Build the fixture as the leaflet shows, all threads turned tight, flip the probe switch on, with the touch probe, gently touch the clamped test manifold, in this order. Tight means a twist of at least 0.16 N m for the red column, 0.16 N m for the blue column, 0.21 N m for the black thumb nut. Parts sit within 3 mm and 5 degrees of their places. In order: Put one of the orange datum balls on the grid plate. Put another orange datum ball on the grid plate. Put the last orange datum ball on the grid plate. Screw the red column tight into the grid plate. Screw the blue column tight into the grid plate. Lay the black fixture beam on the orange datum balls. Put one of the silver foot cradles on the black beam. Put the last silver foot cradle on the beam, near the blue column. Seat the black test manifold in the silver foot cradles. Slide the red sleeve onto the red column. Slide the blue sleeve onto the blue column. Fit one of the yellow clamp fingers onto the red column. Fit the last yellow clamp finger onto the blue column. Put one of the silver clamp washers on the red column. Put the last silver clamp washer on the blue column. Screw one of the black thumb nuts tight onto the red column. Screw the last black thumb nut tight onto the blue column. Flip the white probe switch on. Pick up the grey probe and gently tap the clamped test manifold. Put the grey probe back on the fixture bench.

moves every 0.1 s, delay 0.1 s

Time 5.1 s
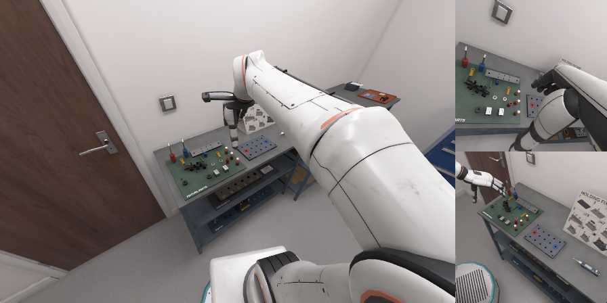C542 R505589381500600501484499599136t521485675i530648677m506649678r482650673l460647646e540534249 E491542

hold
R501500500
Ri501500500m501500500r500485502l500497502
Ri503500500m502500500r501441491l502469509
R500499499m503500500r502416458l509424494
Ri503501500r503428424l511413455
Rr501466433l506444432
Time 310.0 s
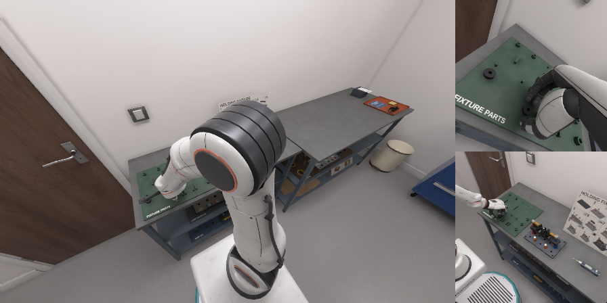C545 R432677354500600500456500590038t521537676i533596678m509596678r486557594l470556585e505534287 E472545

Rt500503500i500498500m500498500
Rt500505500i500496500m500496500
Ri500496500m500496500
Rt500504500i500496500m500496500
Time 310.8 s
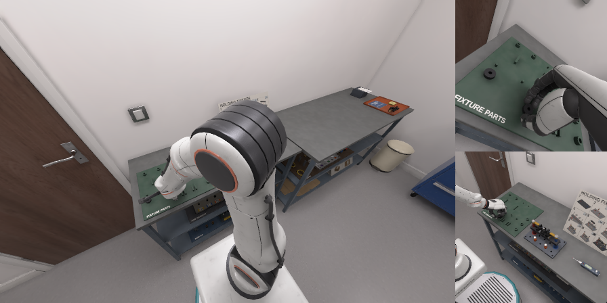C545 R432677353500600500456500590023t522544677i533589678m509589678r486557594l470556585e505534287 E472545

Rt500499500i500501500m500496500
Rt500501500i500499500m499500500
Rt501509498i500497499m500499499r500500498l501500499
Rt501515496i499493498m500497498r500500496l501500496
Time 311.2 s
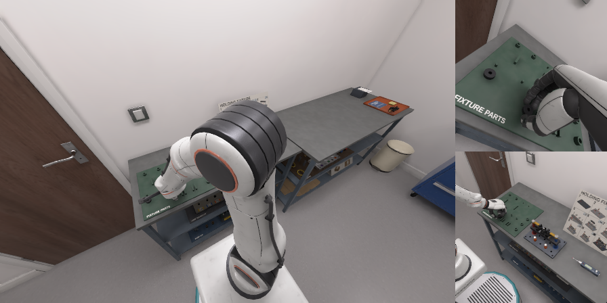C545 R432677353500600500456500590023t521543677i534588678m509587678r486557594l470556585e505534287 E472545

Rt501509498i499495499m500497499r500500496
Rt501509498m500496499r500500496l501501496
Rt501510497i499493498m500495498r500500496l501501496
Rt501511497m500494498r500500496
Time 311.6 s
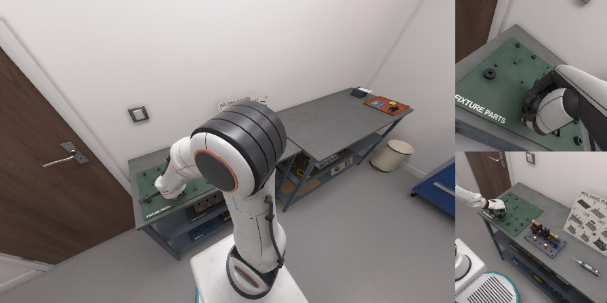C545 R432677353500600500456500590020t521546676i534587679m509587678r486557589l470556580e505534287 E472545

Rr500501496l500501497
R501498500t502511497r500501496l500501497
R501487500r499501496l500501497
R501476501
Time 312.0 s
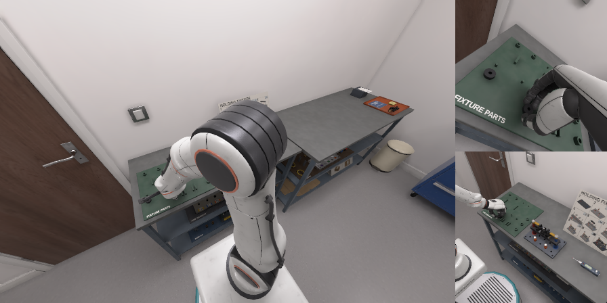C545 R432674353500600500456500590019t521546676i534587678m509586678r486558584l470558575e507533286 E472545

R503471502500497500500t502512497r499501497l500501497
R505470504500494500500t502514496i498492497m499494497
R506472505500493500500t502517495i498491497m499493497r500502498l500501498
R507481505500493500500
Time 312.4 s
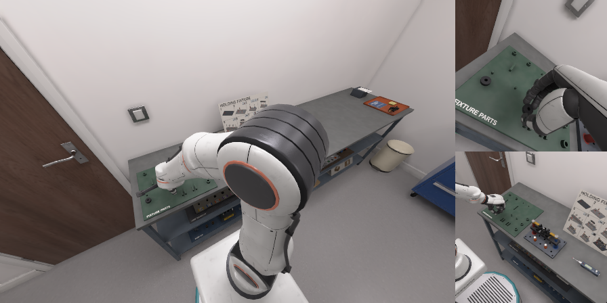C545 R433663355500600500451500587019t522546676i534587678m509586677r486558581l469559573e515532281 E472545

R507489505500493500500r500502499
R507493506500493500500r499502499
R507492506500493500500
R507492506500493500500
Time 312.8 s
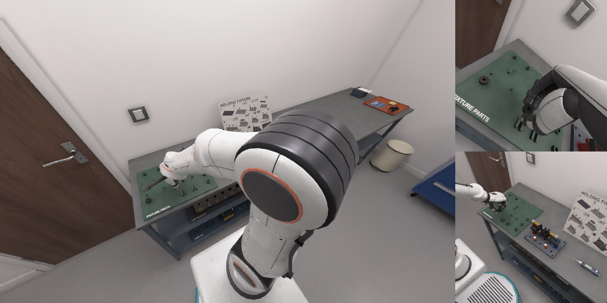C545 R436658357500600500441500580019t522546676i534587678m508586677r485561580l469559572e520531277 E472545

R508492505500493500500
R508492505500493500500
R508493505500492500500
R508495506500492500500
